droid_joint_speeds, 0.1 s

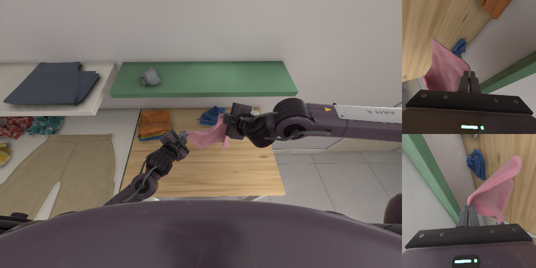R joints 92 58 -109 135 -35 -49 57, 483 -96 355, 74 26 -62, -67 20 -72, 2. L joints -11 34 -42 124 22 -38 -28, 462 71 251, 83 -29 -48, 55 56 61, 4. Torso joints 904. Base. Head 0 58. Camera 123 0 800, 53 0 -85, 0 -100 0

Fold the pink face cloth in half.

[-0.11, 0.30, -0.29, 0.08, 0.75, 0.12, -0.96, 0.99, 0.04, 0.48, 0.22, 0.28, -0.61, -0.18, 0.12, 0.94, 0.000, 0.000, 0.000, 0.00, 0.00, 0.00]
